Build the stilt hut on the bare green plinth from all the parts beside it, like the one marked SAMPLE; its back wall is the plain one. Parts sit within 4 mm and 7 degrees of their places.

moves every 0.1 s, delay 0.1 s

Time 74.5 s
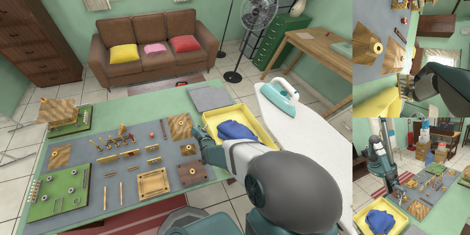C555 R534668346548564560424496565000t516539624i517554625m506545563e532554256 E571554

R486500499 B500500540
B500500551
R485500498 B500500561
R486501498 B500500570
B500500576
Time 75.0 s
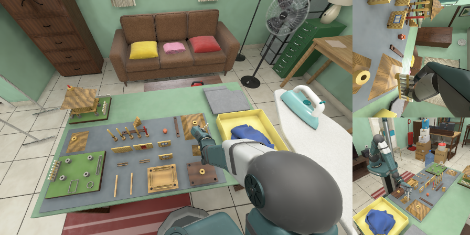C555 R534668346548564560424496565000t516539624i517554625m506545563e532554256 E571554

B500501579
R486500498 B500501581
B500501580
B499500576
B499500572
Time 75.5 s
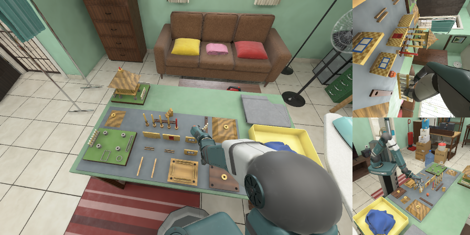C555 R534668346548564560424496565000t516539624i517554625m506545563e530554256 E572554

B500501567
B499501561
R498506503 B498501550
B500501535
R502502500 B501501521
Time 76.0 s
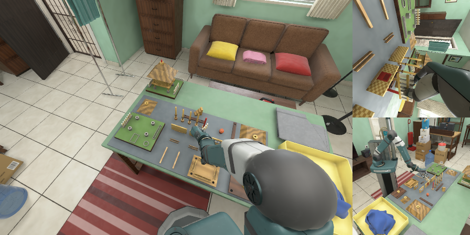C554 R537668348549563560425496565000t516539624i517554625m506545563e538556259 E572554

hold
R500501500
hold
hold
hold
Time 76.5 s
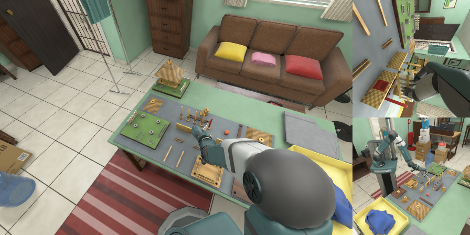C554 R537668348549564560425496566000t516539624i517554625m506545563e538556259 E572554

hold
R499501500
R494501501500499500500
R487502503500498500500
R475502506500496500500
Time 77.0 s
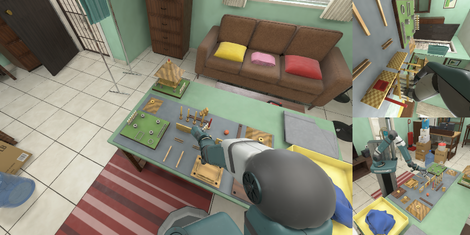C554 R536668348548564560424496565000t516539624i517554625m506545563e537556259 E572554

R463502508501494501500
R453502510501492501500
R447503511501491501500
R444503512501491501500
R443504511501491502500
